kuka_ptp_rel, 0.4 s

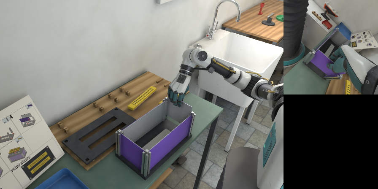R joints 19 60 112 100 -94 -48, 397 -328 1029, -1 3 -100, 19 98 3, 0, tips 15 39 124, 20 53 126, 5 52 124, -12 49 122, -27 50 109. Torso joints 380. Base. Camera 248 581 1742, 28 -75 -60, -93 -37 4

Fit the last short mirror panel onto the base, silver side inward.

PTP_REL {A1 -3.42, A2 -2.87, A3 -1.29, A4 -3.94, A5 1.21, A6 -3.31}
